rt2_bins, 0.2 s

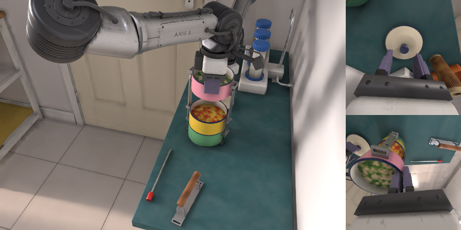R 382 -170 227, 0 0 -100, 46 -89 0, 6. L 312 40 75, 0 0 -100, -88 48 0, 48. Base. Camera 653 -719 681, -43 60 -67, 81 59 1

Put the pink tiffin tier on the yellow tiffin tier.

0 128 126 125 128 128 128 255 128 128 128 128 128 128 125 128 128 128
